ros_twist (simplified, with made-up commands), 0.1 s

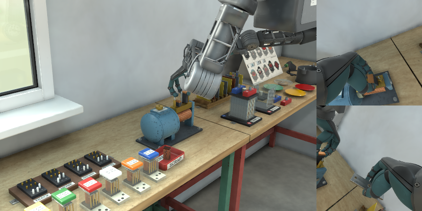R 420 -155 251, 36 9 -93, 84 40 36, 21, tips 15 24 125, 21 60 126, 4 60 127, -12 78 122. L 408 58 181, -14 -16 -98, -96 -23 18, 29, tips 15 -25 124, 22 -60 125, 4 -78 126, -12 -78 122. Base. Camera -536 1266 707, 63 -69 -36, -74 -68 2

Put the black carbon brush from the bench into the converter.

right_twist: {linear: {x: 0.000, y: 0.000, z: 0.000}, angular: {x: 0.00, y: 0.00, z: 0.00}}
right_gripper: {position: 0.006}
right_thumb: {thumb_x: 0.000, thumb_y: 0.000, thumb_z: 0.000}
right_index: {index_x: 0.000, index_y: 0.000, index_z: 0.000}
right_middle: {middle_x: 0.000, middle_y: 0.000, middle_z: 0.000}
right_ring: {ring_x: 0.000, ring_y: 0.000, ring_z: 0.000}
left_twist: {linear: {x: 0.002, y: 0.005, z: -0.021}, angular: {x: 0.01, y: -0.03, z: 0.01}}
left_gripper: {position: 0.014}
left_thumb: {thumb_x: 0.000, thumb_y: 0.000, thumb_z: 0.000}
left_index: {index_x: 0.000, index_y: 0.000, index_z: 0.000}
left_middle: {middle_x: 0.000, middle_y: 0.000, middle_z: 0.000}
left_ring: {ring_x: 0.000, ring_y: 0.000, ring_z: 0.000}
cmd_vel: {linear: {x: 0.000, y: 0.000}, angular: {z: 0.00}}
